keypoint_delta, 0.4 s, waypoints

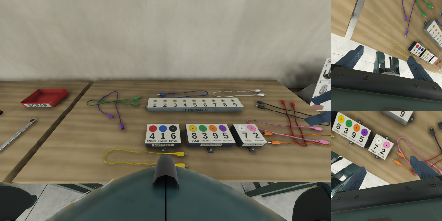R 415 215 215, -24 93 27, 75 0 67, 110. L -441 134 197, 32 94 12, 88 -34 32, 110. Base. Head 0 46. Camera 429, 0 72 70, 100 0 0

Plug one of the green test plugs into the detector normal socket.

R500500500 L446579530528426551612491483 B500500500 E501500
